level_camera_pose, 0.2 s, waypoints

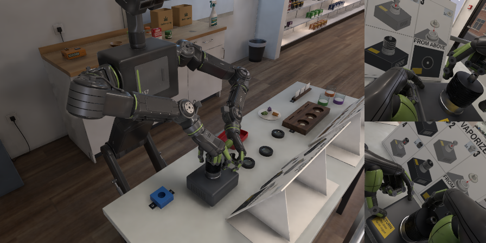R 86 608 663, 0 100 0, 92 0 -38, 65, tips 15 7 124, 24 87 125, 6 87 125, -10 40 66, -21 39 60. L 135 658 704, -61 53 -59, -69 1 72, 40, tips 14 -11 119, 15 -88 122, 6 -43 74, -10 -40 66, -21 -39 60. Base. Camera 734, -2 55 84, 100 3 0
R522652416500600500592500462065t500500500i500500500m500500500r500500500l500500500 L534665426439553441431501572040t500500500i500500500m500500500r500500500l500500500 B500500500

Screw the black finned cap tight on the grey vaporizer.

R522652416500600500592500461065r500500499 L534666426439553441431501572042t496502500i499500500m500500499
